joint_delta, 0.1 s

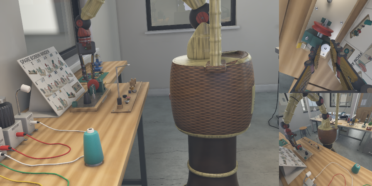R joints -1 25 28 87 0 39 52, 634 6 110, 0 0 -100, 78 62 0, 25. Torso joints 249. Base. Camera -76 1525 471, 27 -92 -28, -96 -26 -7

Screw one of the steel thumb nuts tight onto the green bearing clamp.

R501499502499500499750488 B500500500
